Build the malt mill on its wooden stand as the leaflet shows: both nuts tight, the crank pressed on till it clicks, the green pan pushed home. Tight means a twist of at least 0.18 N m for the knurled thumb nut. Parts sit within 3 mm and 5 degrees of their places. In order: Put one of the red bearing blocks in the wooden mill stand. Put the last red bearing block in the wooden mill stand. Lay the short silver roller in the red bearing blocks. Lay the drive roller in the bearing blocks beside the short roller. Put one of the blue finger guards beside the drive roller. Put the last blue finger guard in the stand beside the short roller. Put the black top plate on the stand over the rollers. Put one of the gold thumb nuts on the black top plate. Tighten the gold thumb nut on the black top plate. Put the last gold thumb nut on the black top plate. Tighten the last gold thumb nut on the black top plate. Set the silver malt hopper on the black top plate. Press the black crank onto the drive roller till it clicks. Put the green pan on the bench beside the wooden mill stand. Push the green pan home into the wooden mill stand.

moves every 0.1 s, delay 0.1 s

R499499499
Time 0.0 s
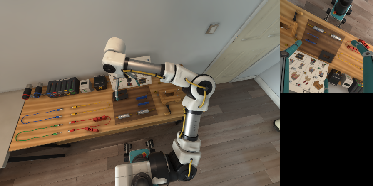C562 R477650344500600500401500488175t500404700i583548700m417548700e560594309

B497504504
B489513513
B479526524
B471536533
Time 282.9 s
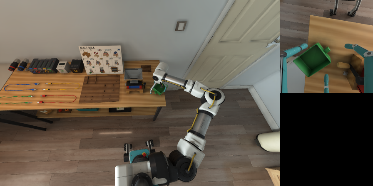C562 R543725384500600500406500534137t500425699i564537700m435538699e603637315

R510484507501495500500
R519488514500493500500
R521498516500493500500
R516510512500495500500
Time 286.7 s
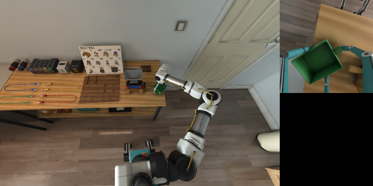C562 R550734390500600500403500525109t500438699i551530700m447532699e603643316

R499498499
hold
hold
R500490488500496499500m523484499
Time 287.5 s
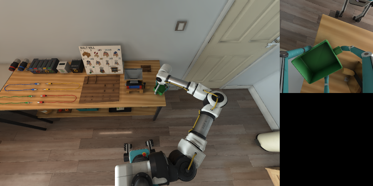C562 R548726380500600500401500514109t500438699i551530700m447532699e608638311

R458475450500483500500e502486495
R451478453499483500500e491486503
R446482457499483499500
R443487461499483499500
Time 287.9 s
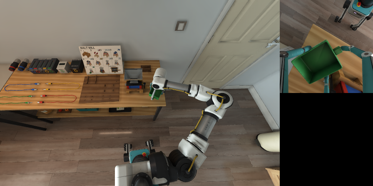C562 R532719364500600501400501494109t500438699i551530700m447532699e606633311

R441490464499483500500
R440495468499483500500m523483499e466493519
R439502472499483500500e460496521
R438511479499483500500e455501523
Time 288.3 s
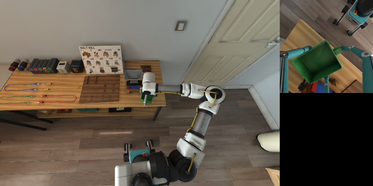C562 R512717353501600500404501474109t500438699i551530700m447531699e595630318

R439521486499483500500e451509524
R446533498499484500500e453518523
R455540507499484501500e458524520
R471542512499488501500
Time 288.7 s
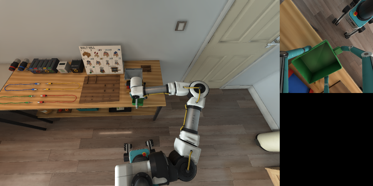C562 R494727351502600499411501455109t500438699i551530700m446531699e578634327

R484536512500492501500
R494523508
hold
hold
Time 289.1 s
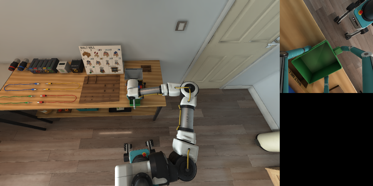C562 R490737354501600498414500449109t500438699i551530700m446531699e574640329

Ri480487499
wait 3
R500500503501500500500
R500500508
R500501513501499500500
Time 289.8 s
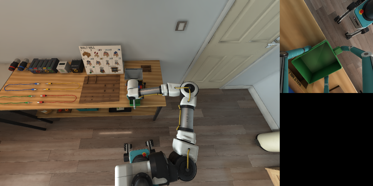C562 R490737355501600499414500449109t500438699i551530700m447531699e574641329

R499500516
R498499517
R498499518
R499499518
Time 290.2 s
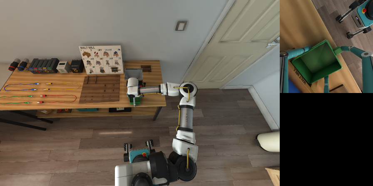C562 R490738361501600499415500448109t500438699i551530700m447531699e572642329

R499499517
R499498512e495500501
hold
hold
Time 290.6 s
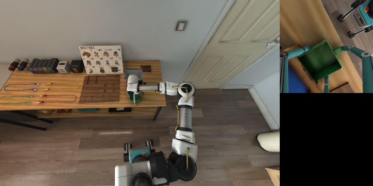C562 R490738366501600499415500448109t500438699i551530700m447531699e571642330

hold
hold
R499499499
hold
R499500500
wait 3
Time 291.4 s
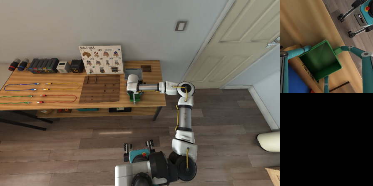C562 R490738367501600500415500448109t500438699i551530700m446531699e570642330

Rt499514500i485490499m517487500
Rt500505500i495497500m506496500
Rt500499500i501500500m499500500
Rt500499500i501501500m499501500
Rt500498500i501501500m499501500
Rt500498500i502501500m498501500
Rt500495500i506503500m495502500
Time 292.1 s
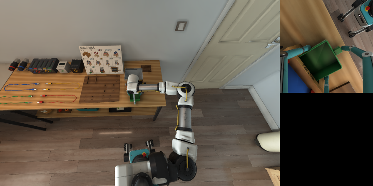C562 R490738367501600499415500448115t500435699i553531700m444533699e570642330

Rt500494500i508504500m494503500
Rm496502500
Rt500498500
R499497499
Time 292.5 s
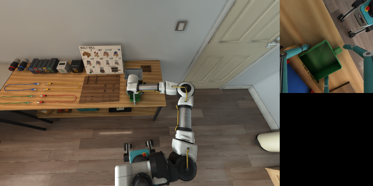C562 R490738367501600499415500448128t500429699i560535700m439535699e570642330

R499487499
R499477498
R500472492500494500500
R500474484500487500500
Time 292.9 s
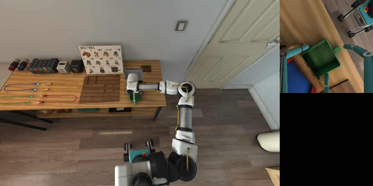C562 R490732366501600500415500447128t500429699i561535700m439535699e571640329

R500480472500477500500e512488495
R500487461500468500500
R500493452500462500500
R500497447500459500500
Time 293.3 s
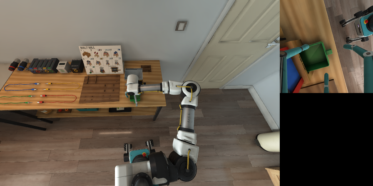C562 R490727355501600500437501422128t500429699i561535700m439535699e576636328

R500502446500457500500e513502497
R501507447499457500500e509504498
R500514455499461500500e508506499
R500521465499466500500
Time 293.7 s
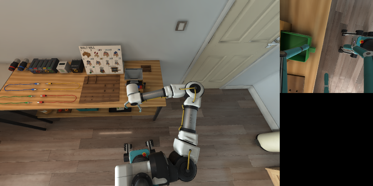C562 R490730338500600501483501401128t500429699i561535700m439535699e579637327

R500528478499478500500
R500530491
R499522507
R499511519500499500500
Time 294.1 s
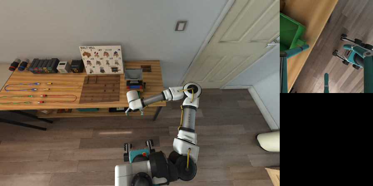C562 R490739334501600500502500400128t500429699i561535700m439535699e578643328

R498503528
R498500532
R498499534e495502502
R498499533e494500502
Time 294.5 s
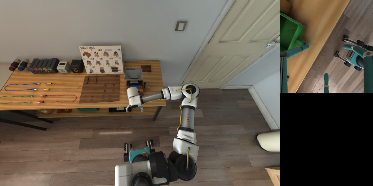C562 R490740344500600499503499400128t500430699i561535700m439535699e577645329

R498498530
R499498525
R499498521
R499499517
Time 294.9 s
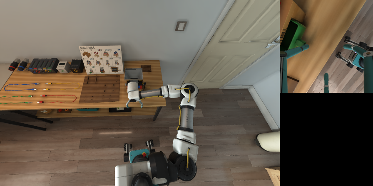C562 R490740354500600499503499400128t500430699i561535700m439535699e575644329

R499499515
R499499513
R499499509
hold
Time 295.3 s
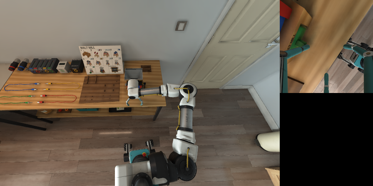C562 R490740358500600500503500400125t500434700i561535700m439535699e574645330

Rt500495500
Rt500493499
Rt500491499
Rt500490499
R499498494t500489499
R500496481t500488499
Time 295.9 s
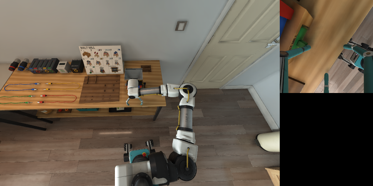C562 R490740359500600500503500400124t500435700i561535700m439535699e574645330

R500485475t500488499
R500466476t500495499e508480495
R500448483t500504500e507470493
R499436490t500507500e506467492
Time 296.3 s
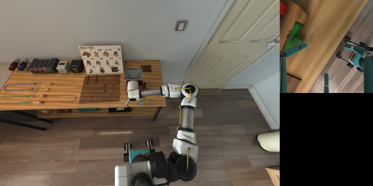C562 R490733351500600500503500400132t500423699i561535700m439535699e577639328

R499431493t500506501e505467491
R499429495
R499434496
R499444496e500473491
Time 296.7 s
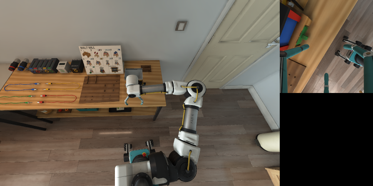C562 R490710350500600500503500400128t500430700i561535700m439535699e578628325

R499460497
R499477498
hold
hold
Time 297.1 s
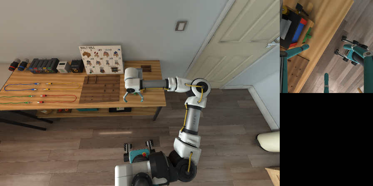C562 R490698349500600500503500400128t500430700i561535700m439535699e578623323

hold
hold
hold
hold
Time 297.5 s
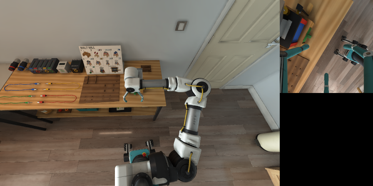C562 R490697349500600500503500400128t500430700i561535700m439535699e578623323

hold
hold
hold
hold
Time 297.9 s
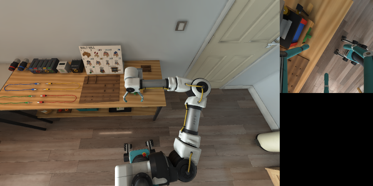C562 R490697349500600500503500400128t500430700i561535700m439535699e578623323

done
